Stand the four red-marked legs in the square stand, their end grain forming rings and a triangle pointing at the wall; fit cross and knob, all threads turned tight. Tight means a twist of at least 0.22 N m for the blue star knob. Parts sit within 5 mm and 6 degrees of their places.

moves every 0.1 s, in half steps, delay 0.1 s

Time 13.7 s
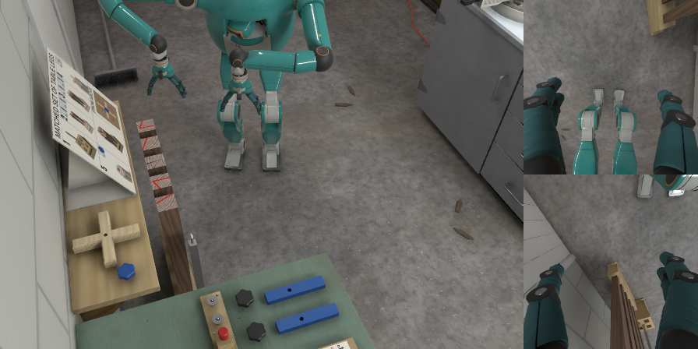C546 R390829684500600499600500495126t500425646i512574647m488574647e337732720 L472818642500600500400500506126t500575645i512426647m488426647e546763646

hold
R500496500 L500496500
R500486500e499490504 L500484500e499484502
R499472497e497480508 L501470498e501468503
R499460497e499470509 L499458497e499458504
R501450498498500499500e500458510 L500452500498500499500e499452504
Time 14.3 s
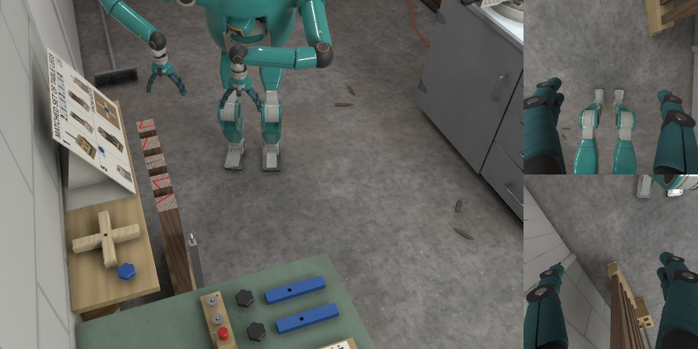C546 R390825683500600499600500495126t500425646i512574647m488574647e337730720 L472813641500600500400500506126t500575645i512426647m488426647e546759646

R501448498497500501500e500456510 L500448500e499446504
R500454500e498468511 L500454500e501450506
R500460500e498474511 L498458499e500452507
R498460499e497476512 L498458499499500502500e502452508
R499458497e498476513 L500456500e502450508
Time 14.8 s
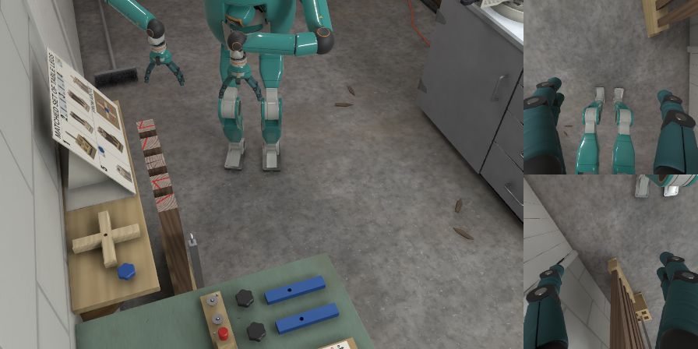C546 R390811683500600498600500495126t500425646i512574647m488574647e337719723 L472799641501600499400501506126t500575645i512426647m488426647e546746648

R500460500e498478513 L502460501e500452510
R500460500e498478513 L500458500e498448511
R500458500e499480516 L499456497e497446512
R500460500e499482516 L500462500e497448515
R500460500e500482517 L500460500e498444518
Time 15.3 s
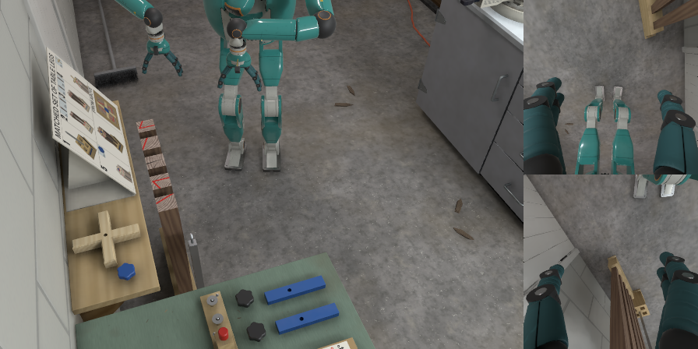C546 R390800683500600498600500495126t500425646i512574647m488574647e337713727 L472787641500600498400500506126t500575645i512426647m488426647e546731650

R502462501e500488517 L501464503e496444519
R501472503e503494517 L501474503e494450523
R501488506503500499500e504502515 L501490503503500499500e495466521
R501498506e503508507 L501502503e497486512
R501504503e502506501 L501508503503500499500
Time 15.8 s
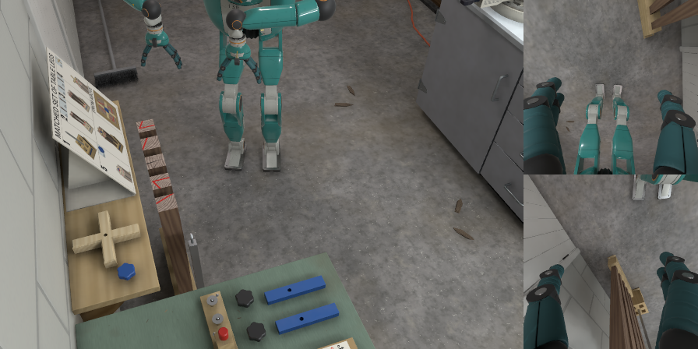C546 R390793683500600499600500495126t500425646i512574647m488574647e337710731 L472781641500600499400500506126t500575645i512426647m488426647e545717656

hold
L499492497
hold
R500496500t500505500i500495500m500495500 L504494501t500495500i500505500m500505500
R501492496t500512500i500488500m500488500 L518480502t500488500i500512500m500512500
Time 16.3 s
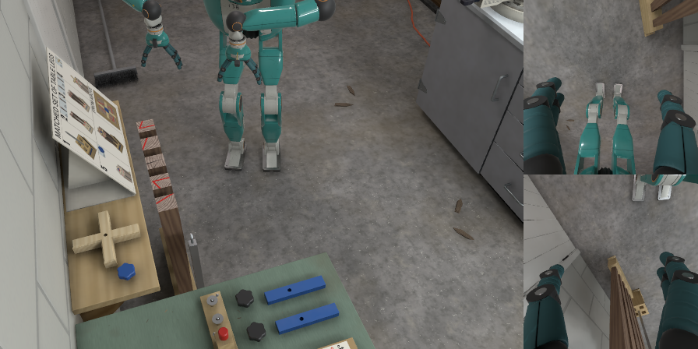C546 R390793684500600499600500495126t500425646i512573647m488573647e337711731 L472782642500600500400500506126t500575645i512426647m488426647e545718656

R501488491t500511500i500489500m500489500 L534464506t500488500i500512500m500512500
R502482489t500510499i500490499m500490499 L554446510t500490500i500511500m500511500
R503476488t500507499i500489499m500489499 L570434511t500493500i500511500m500511500
R505470482t500506500i500489500m500489500 L578428514t500495500i500511500m500511500
R506466480t500506500i500488500m500488500 L581428516500498500500t500495500i500511500m500511500
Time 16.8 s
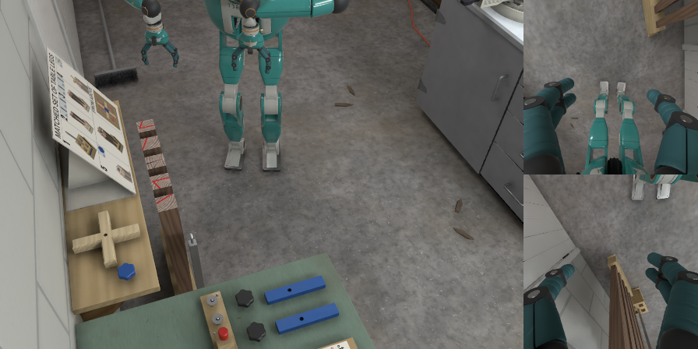C546 R391788681500600499600500495097t500441645i512555646m488555646e338710730 L486768644500600500400500505097t500559646i512445647m488445647e557711657

R507462476t500506500i500494500m500494500 L585432517501494498500t500494500i500504500m500504500
R505460475t500507500i500495500m500495500 L590438518501488498500t500492500i500504500m500504500
R508460474t500506500i500499500m500499500 L595448517501482498500t500491500i500503500m500503500
R508460474t500506501i500491500m500491500 L597456518502478501500t500499500i500505500m500505500
R506460473502498501500t500501500i500499500m500499500 L601466518502474501500t500488499i500514499m500514499
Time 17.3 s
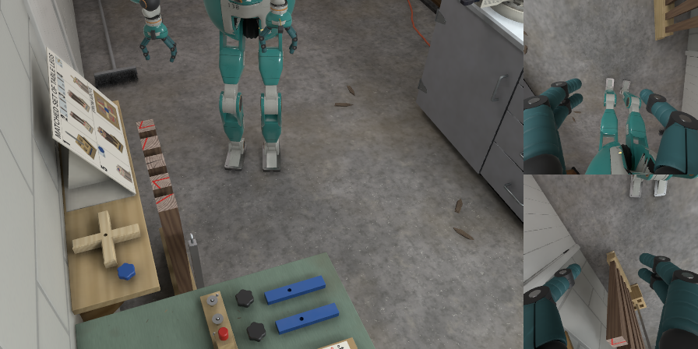C546 R393778674500600499600500495079t500450646i512546647m488546647e338708725 L511752648500600500400500494078t500549646i512453647m488453647e580700666

R507460476t500502500i500498500m500498500 L603474519501470498500t500498500i500501500m500501500
R508460474i500503500m500503500 L604478518501466498500t500490499i500506499m500506499
R508462471500498500500 L604478518500464500500t500503500i500494500m500494500
R507464468500496500500t500501500 L606480519500464500500
R509466470500496500500 L605482521501464498500
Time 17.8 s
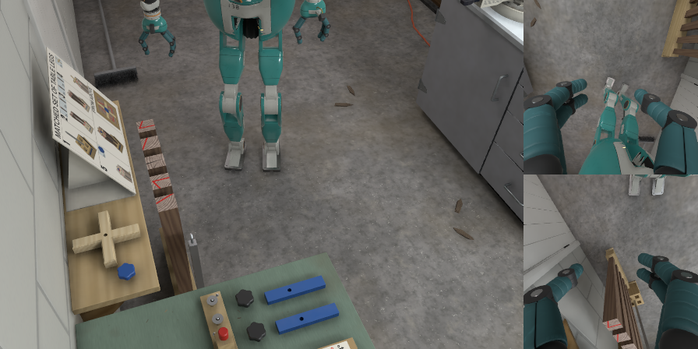C546 R395767667500600500600500497075t500453646i512545647m488545647e340708719 L539745653500600500407500464067t500543646i512459646m488459646e602691689

R508470471499496502500 L607482520501464498500
R507474476499494502500 L606480519500466500500
R506478480 L601480518500466500500
R504482483500496500500 L594482518500468500500
R503490488 L571488512500476500500
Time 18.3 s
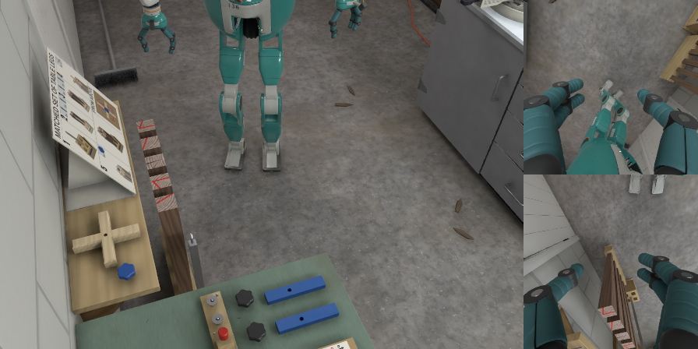C546 R397760660500600499600500501075t500453646i512545647m488545647e343709712 L568740658500600500424500435074t500546646i512455647m488455647e612678716

R501492491 L546492507501484498500
L522496503
hold
L500500500500500500500
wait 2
B504501500
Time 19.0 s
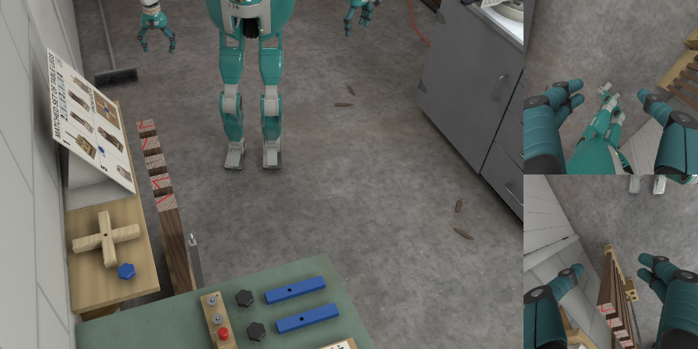C546 R397758658500600499600500502075t500453646i512545647m488545647e343709710 L577738659500600500431500428074t500546646i512455647m488455647e612673725

B510504501
B517506501
B524508501
B530510502
B535513503
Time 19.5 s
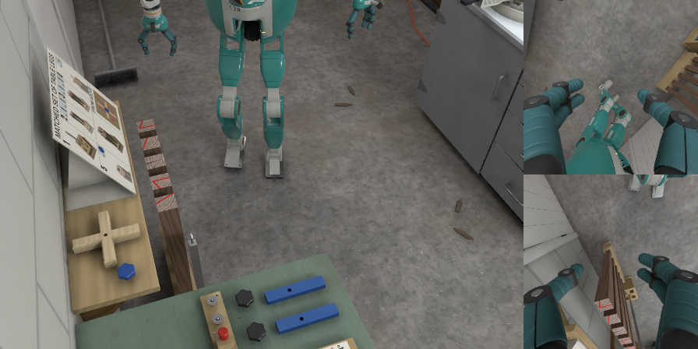C546 R399758651500600499600500502075t500453646i512545647m488545647e346709703 L579738653500600500431500428074t500546646i512455647m488455647e614673718

B541515503
B546516503
B551518503
B555520503
B559521504
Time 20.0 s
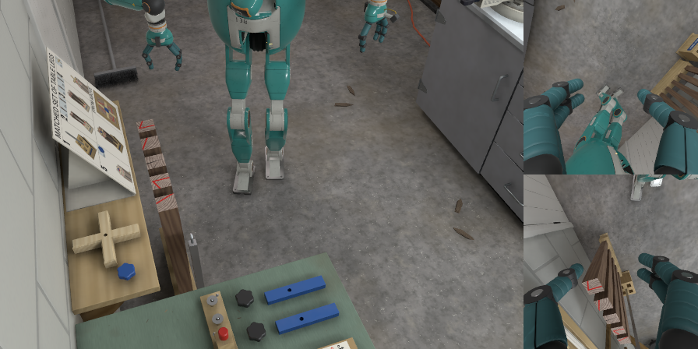C546 R407758627500600499600500503075t500453646i512545647m488545647e353709677 L587738630500600500432500427074t500546646i512455647m488455647e622673696

B561521504
B563522504
B565523504
B567524504
B566524504
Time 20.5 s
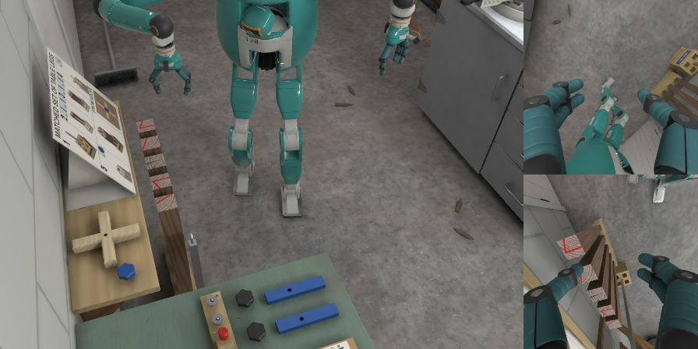C546 R419758591500600499600500505075t500453646i512545647m488545647e365709640 L600738597500600500433500426074t500546646i512455647m488455647e633673663

B567524504
B565523505
B564522505
B562522504
B559521503
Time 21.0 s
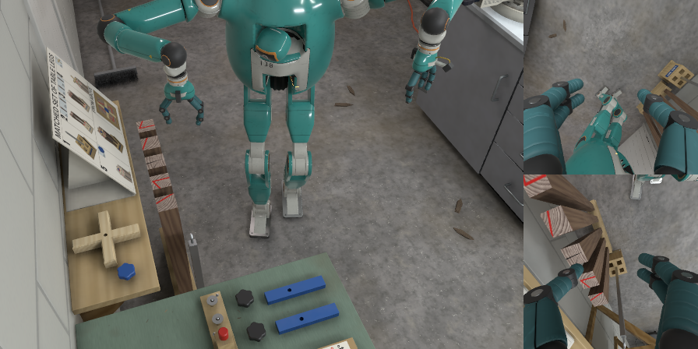C546 R433758552500600499600500506075t500453646i512545647m488545647e378709601 L613738561500600500434500425074t500546646i512455647m488455647e645673628

B556520503
B552518504
B547517503
B542515503
B536513502
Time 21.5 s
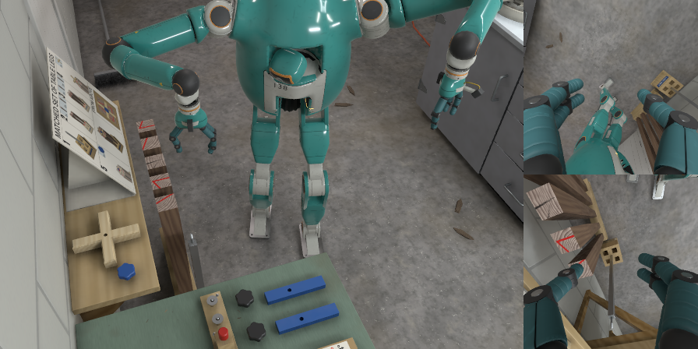C546 R445758521500600499600500508075t500453646i512545647m488545647e389709569 L625738532500600500435500424074t500546646i512455647m488455647e656673600

L499498504 B531511502
B525509502
B518506501
B512504500
hold
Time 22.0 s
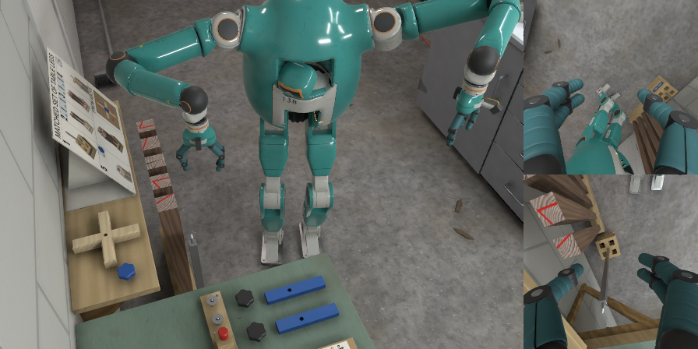C546 R452758504500600500600500508075t500453646i512545647m488545647e395709553 L632739517500600501436500424074t500546646i512455647m488455647e662673585

B502501498
B503502491
B507505483
B510507475
B513509468
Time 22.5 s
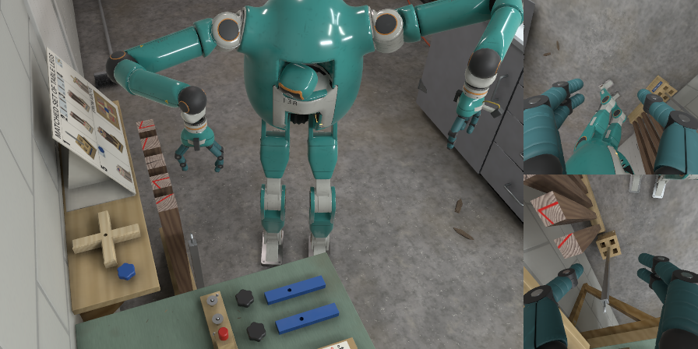C546 R450758504500600499600500506075t500453646i512545647m488545647e395709553 L630738512500600500434500425074t500546646i512455647m488455647e663673579

B515511461
R500500500 B518513454
B520514447
B522516442
B524517437
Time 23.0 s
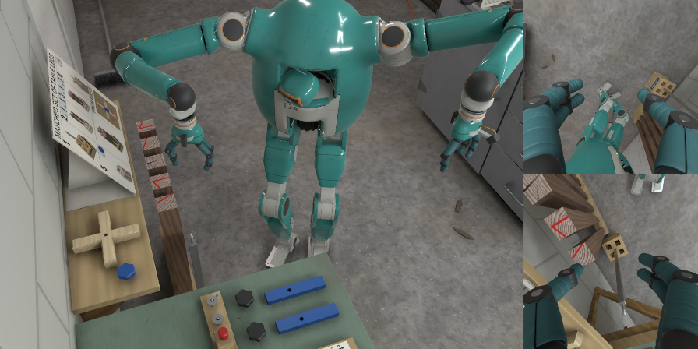C546 R442758509500600499599500490075t500453646i512545647m488545647e396709566 L621738488500600500422500437074t500546646i512455647m488455647e664673548

B527518433
B528519429
B529519425
B531520421
B532521419
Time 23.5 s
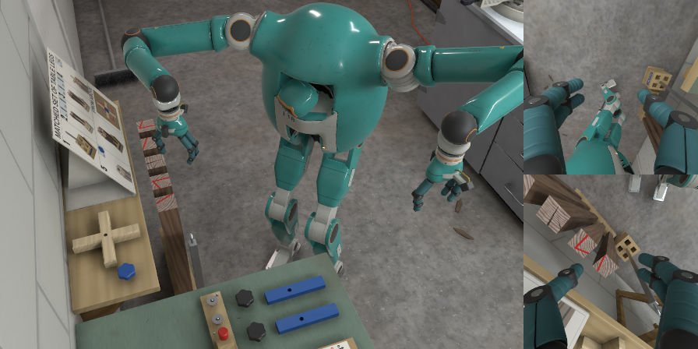C546 R430758519500600499593500464075t500453646i512545647m488545647e400709586 L598738451500600500409500459074t500546646i512455647m488455647e654673499

B532521418
B532521419
B532521419
B531521419
B531521420
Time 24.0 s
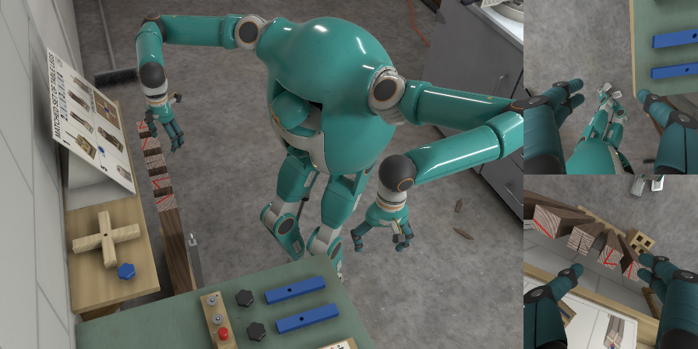C546 R420758534499600499578500437075t500453646i512545647m488545647e412709608 L558738419500600500401500490074t500546646i512455647m488455647e627673446

B530520424
B529519427
B527518430
B525517435
B523516440
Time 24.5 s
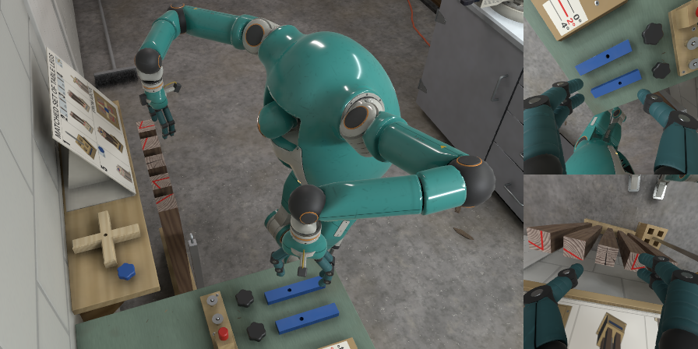C546 R415758551499600500556500417075t500453646i512545647m488545647e429709624 L514738400501600500402501519074t500546646i512455647m488455647e588673407

B521514445
B518513451
B516511458
B513510466
B510508473
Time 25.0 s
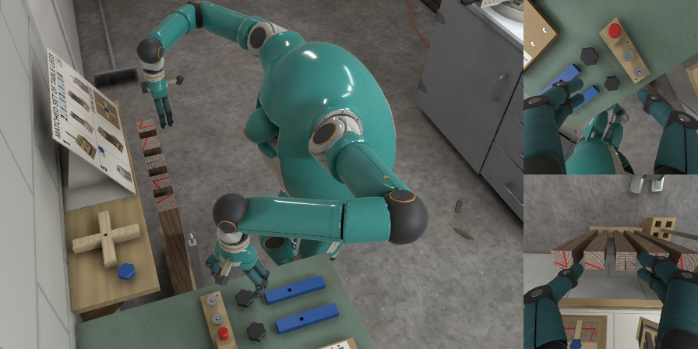C546 R414758563499600500538500408075t500453646i512545647m488545647e443709632 L481738396501600500408501538074t500546646i512455647m488455647e555673387

B507506480
B505503488
B502501495
hold
hold
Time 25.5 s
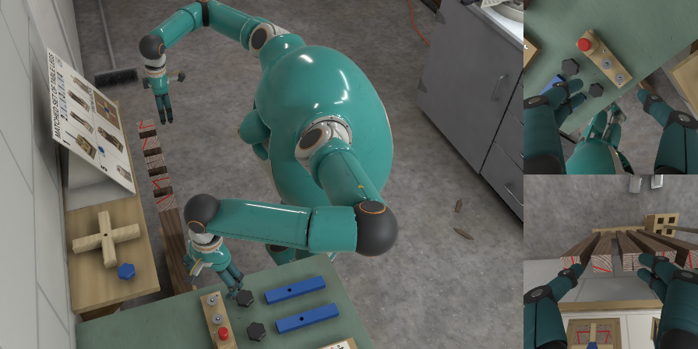C546 R415758567499600500532500405075t500453646i512545647m488545647e448709634 L470738396501600500410500544074t500546646i512455647m488455647e543673382

hold
hold
hold
R494508501500484500500
R489518502500464500500
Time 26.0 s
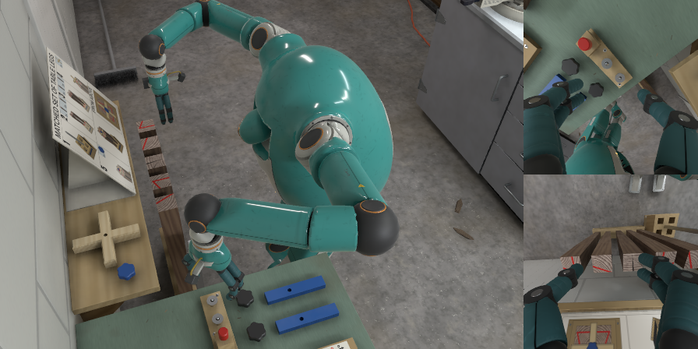C546 R415758567499600500532500405075t500453646i512545647m488545647e448709634 L471738396500600500410500544074t500546646i512455647m488455647e544673382

R481530504500440500500
R475538505500422500500
R471544507498412499500
R469546506498404499500
R469546506499402502500
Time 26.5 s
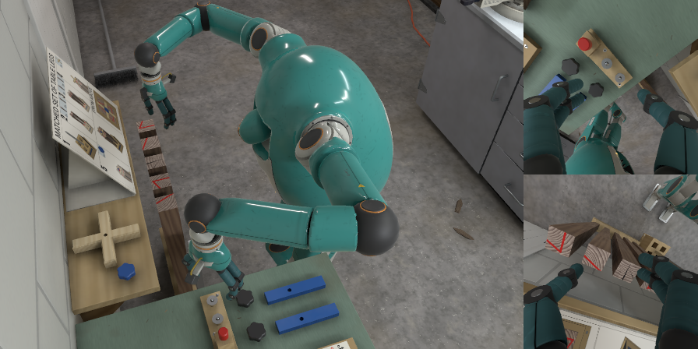C546 R409767568500600500580500440075t500453646i512545647m488545647e447713633 L471738396500600500410500544074t500546646i512455647m488455647e544673382

R469548506499404502500
R468552505500408500500
R467558502500414500500
R472564498499446502500
R479566495499480502500
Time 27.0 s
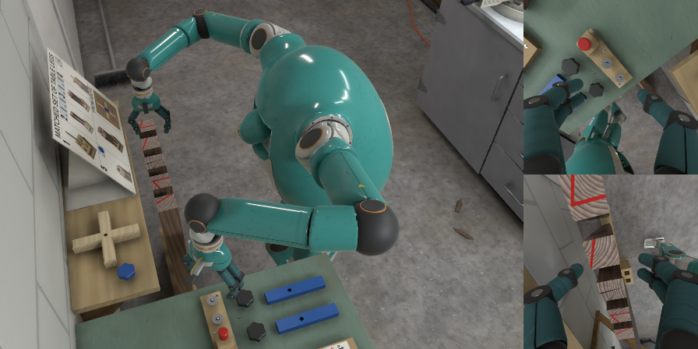C546 R400781570501600499597499524075t500453646i512545647m488545647e445719629 L471738396500600500410500544074t500546646i512455647m488455647e544673382

R488558497
R497546498
R500536500
R502530501
R500518500
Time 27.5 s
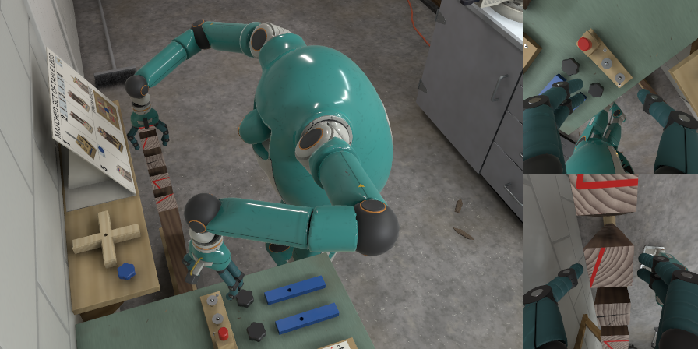C546 R397796569500600499595500532075t500453646i512545647m488545647e445726626 L471738396500600500410500544074t500546646i512455647m488455647e544673382

hold
hold
hold
R499500502t500508500i500492500m500492500
R496498502t500512500i500488500m500488500
Rt500511500i500488500m500488500
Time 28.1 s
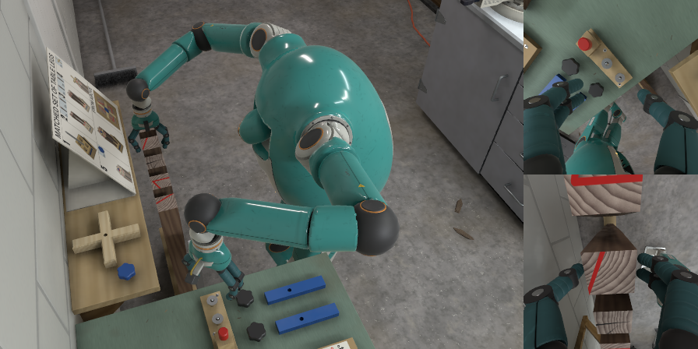C546 R397798570500600499595500532067t500457646i512542647m488542647e445727626 L471738396500600500410500544074t500546646i512455647m488455647e544673382

Rt500503500i500498500m500498500
R500500500t500508498i500494499m500494499
Rt500522494i500485497m500485497
Rt500533489i500475494m500474494
Ri500474493m500474493
Rt500533488i500472492m500471492
hold
Ri500472493
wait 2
R500488500
R500472500
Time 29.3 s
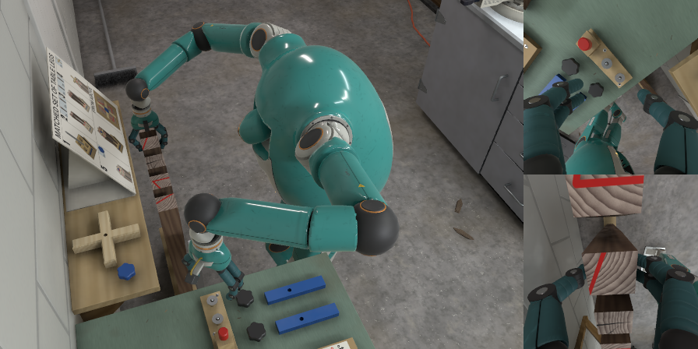C546 R397798570500600499595500532053t500465645i512535646m488535646e445727626 L471738396500600500410500544074t500546646i512455647m488455647e544673382

R497448501
R498426499
R499404497
R498396499
R500400500
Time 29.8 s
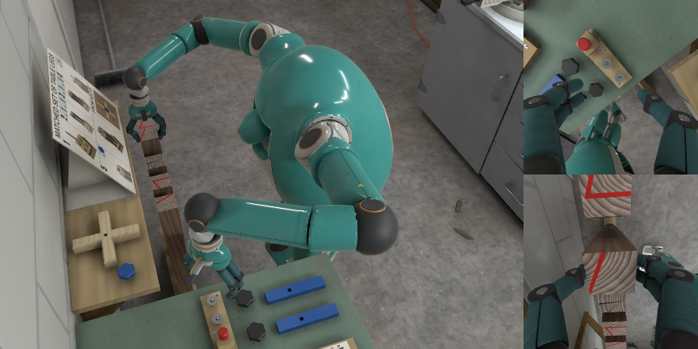C546 R397785570500600499595500532053t500465645i512535647m488535646e444721628 L470738396500600500410500544074t500546646i512455647m488455647e544673383

R500406500
R500414500
R503422499
R513434502502510501500
R527442504500522500500
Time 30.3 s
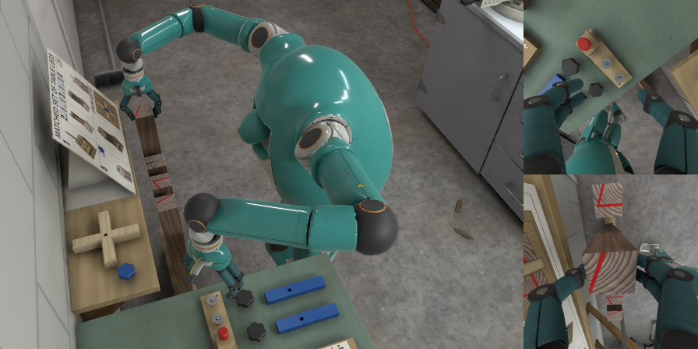C546 R397762570500600499595500532053t500465645i512535647m488535646e443711629 L470738396500600500410500544074t500546646i512455647m488455647e544673382

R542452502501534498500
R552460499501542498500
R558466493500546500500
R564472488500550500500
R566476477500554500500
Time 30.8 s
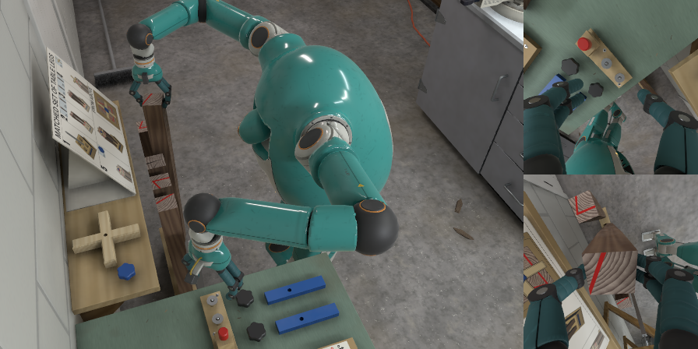C546 R409751569499600499600501499053t500465645i512535647m488535646e447704633 L470738396500600500410500544074t500546646i512455647m488455647e544673382

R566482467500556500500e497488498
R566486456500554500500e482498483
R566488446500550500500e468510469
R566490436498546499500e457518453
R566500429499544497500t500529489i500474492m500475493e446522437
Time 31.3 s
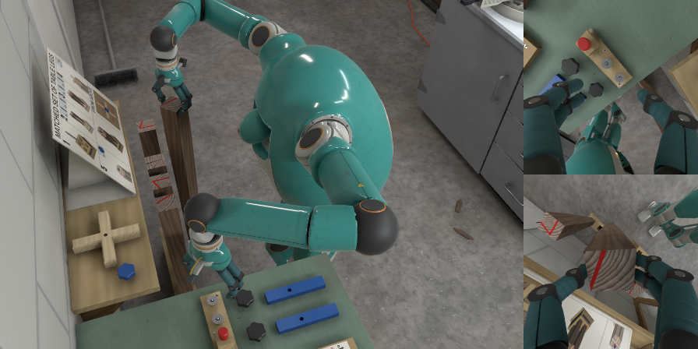C546 R426747559498600500587501451040t500472643i512530646m488529645e444703630 L470738396500600500410500544074t500546646i512455647m488455647e544673382

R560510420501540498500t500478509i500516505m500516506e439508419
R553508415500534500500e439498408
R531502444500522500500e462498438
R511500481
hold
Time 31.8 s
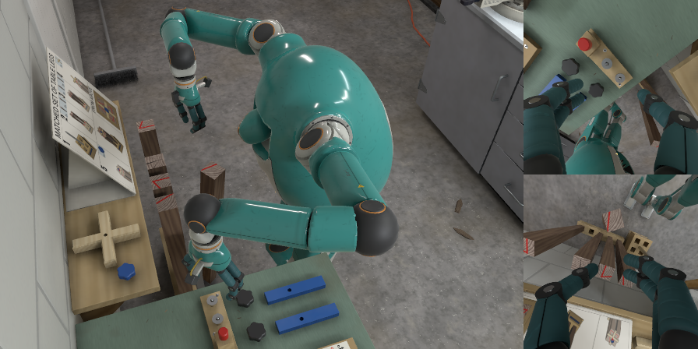C546 R441748539499600500567501426038t500472645i512527646m488527647e429705610 L471739396501600500410501544074t500546646i512455647m488455647e544673382

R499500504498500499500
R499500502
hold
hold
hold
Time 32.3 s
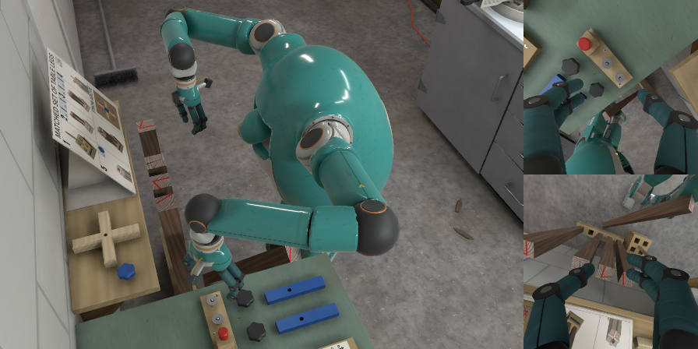C546 R441748539499600500566501425043t500469645i512530647m488529647e429705611 L471738396500600500410500544074t500546646i512455647m488455647e544673382

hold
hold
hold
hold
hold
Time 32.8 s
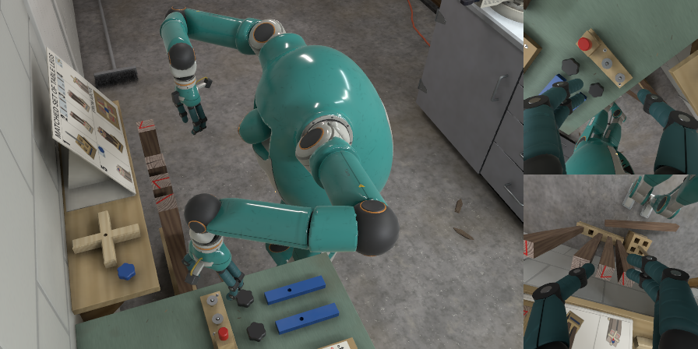C546 R441748539499600500566500425043t500469645i512530647m488529647e429705611 L471738396500600500410500544074t500546646i512455647m488455647e544673382

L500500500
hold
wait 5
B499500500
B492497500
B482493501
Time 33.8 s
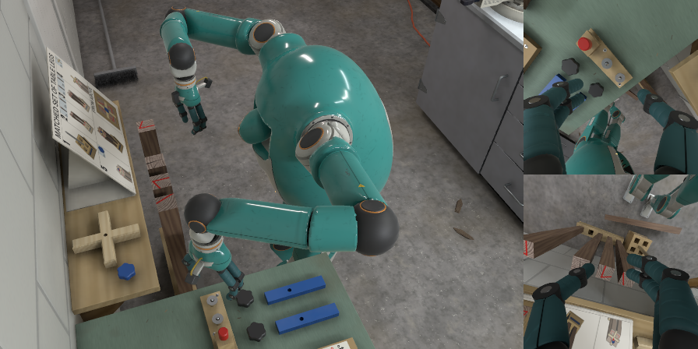C546 R441748539499600500566500425043t500469645i512530647m488529647e429705611 L471739396501600500410500544074t500546646i512455647m488455647e544673382

B470489501
B460486502
B452483502
B447481502
B443480502
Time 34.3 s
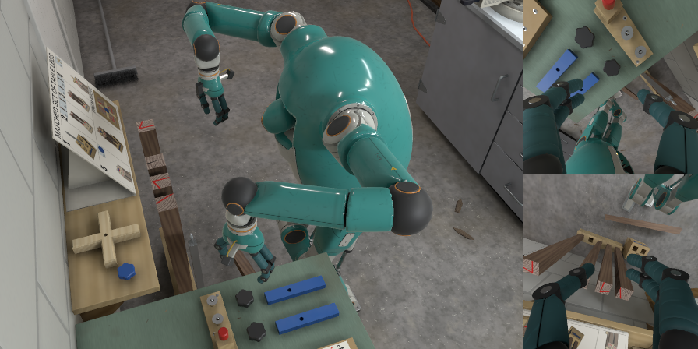C546 R459748551499600500567500426043t500469645i512530647m488529647e445705621 L490739408501600500410500544074t500546646i512455647m488455647e560673393

B442479502
B443479502
B446481503
B451483502
B458485502
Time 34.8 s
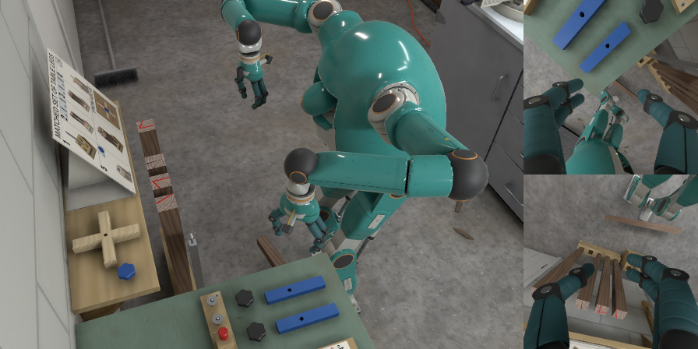C546 R487748570499600500568500426043t500469645i512530647m488529647e472705640 L519738427500600500410500543074t500546646i512455647m488455647e589673413

B467488501
B477492501
B488496501
hold
hold
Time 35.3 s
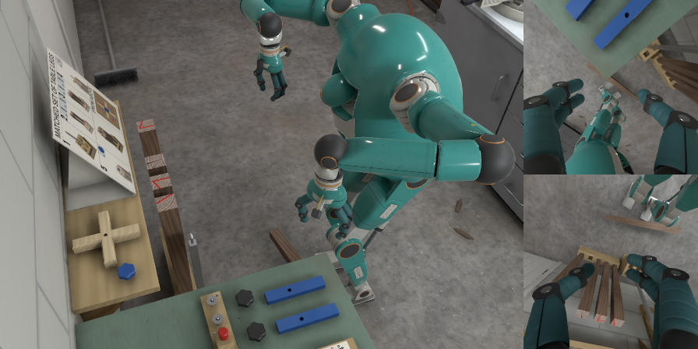C546 R499748578499600500568500427043t500469645i512530647m488529647e486705649 L532738436500600500409500542074t500546646i512455647m488455647e605673423

hold
hold
hold
hold
hold
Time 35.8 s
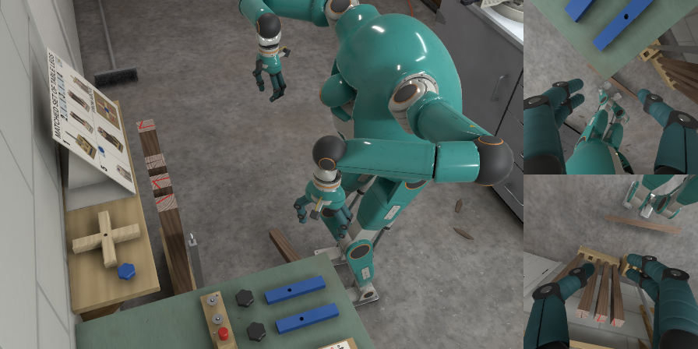C546 R499748577499600500568500427043t500469645i512530647m488529647e485705649 L531738435500600500409500542074t500546646i512455647m488455647e604673423

hold
B502497500
B505493499
B508487498
B511482497
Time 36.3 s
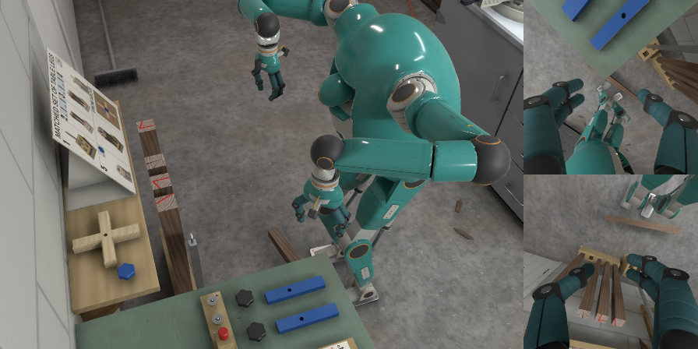C546 R497748579499600500568501426043t500469645i512530647m488529647e484705650 L529738436500600500409500543074t500546646i512455647m488455647e603673424

B515477497
B517474497
B519471496
B520468495
B521466495
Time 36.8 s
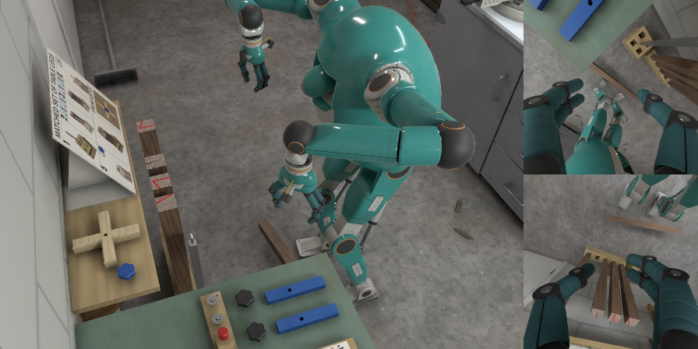C546 R484748592499600500567501426043t500469645i512530647m488529647e474705662 L514738449500600500410500544074t500546646i512455647m488455647e589673434

B522465496
B523465496
B522465495
B521467495
B520469496
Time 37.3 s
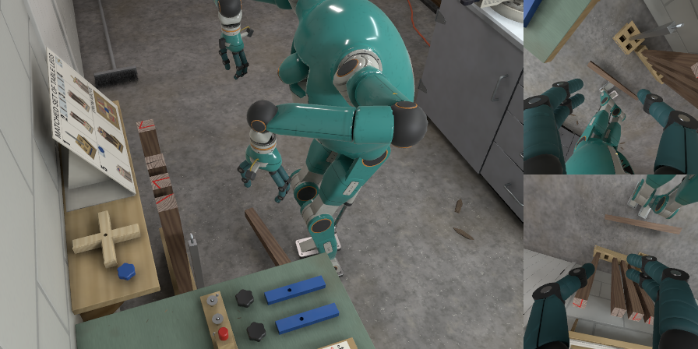C546 R467748609499600500565500424043t500469645i512530647m488529647e458705680 L495739466500600500411500545074t500546646i512455647m488455647e570673450

B518472496
B515476496
B513480497
B510484498
B507489499
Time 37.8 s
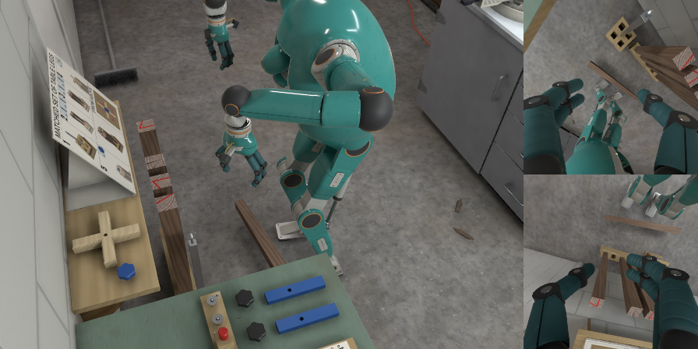C546 R456748622499600500564500423043t500469645i512530647m488529647e447705693 L481738478500600500412500547074t500546646i512455647m488455647e555673462

B503495499
hold
hold
hold
hold
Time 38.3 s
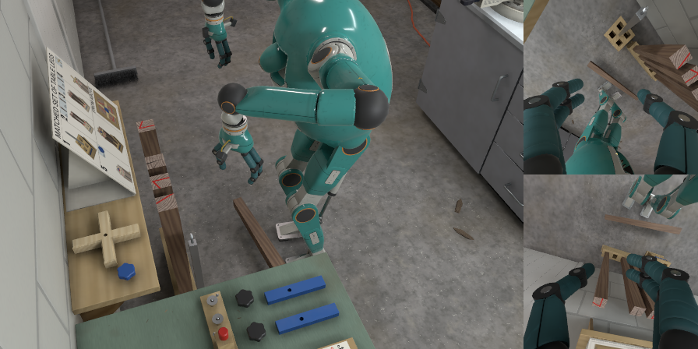C546 R455748624499600500564500423043t500469645i512530647m488529647e445705696 L480738480500600500412500547074t500546646i512455647m488455647e552673464

hold
hold
hold
R497502508500498500500t500496500i500504500m500505500 L507518500500496500500t500504500i500496500m500496500
R494504515500496500500t500488500i500513500m500513500 L514540500500490500500t500505500i500494500m500494500
R490506525500492500500t500485500i500515500m500515500 L525564502500484500500i500495500m500495500
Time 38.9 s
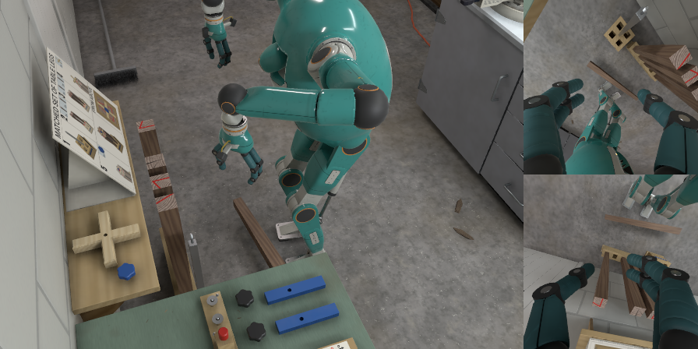C546 R454748624499600500565500424045t500468645i512530647m488530647e445705697 L480740480500600500411500546076t500547646i512454647m488454647e553673464

R487508530500490500500m500512500 L532582503500478500500
R484510538500488500500 L538596502500474500500
R481512545500486500500 L539602503500474500500t500501500
R477514552500486500500 L539602503500474500500
R474514555500484500500 L541602504500474500500
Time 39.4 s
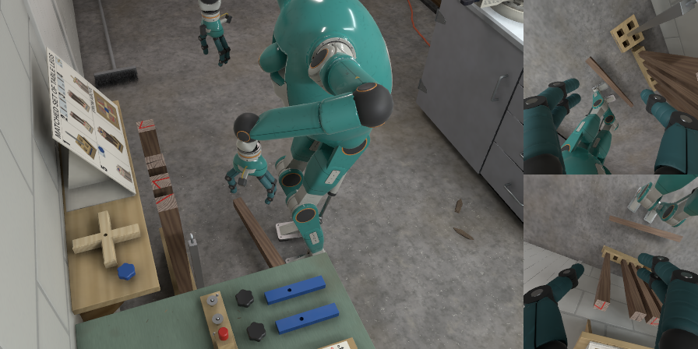C546 R450751634499600500572500431074t500454645i512545647m488545647e453704707 L489763480501600500404501527084t500551646i512450647m488450647e555673465

R477514555500484500500 L543600505499476502500
R477514555500484500500 L544600506499476502500
R477514555501482498500 L545600509500478500500
R476514556501482498500 L546600510500478500500
R476514554500484500500 L548598511500478500500
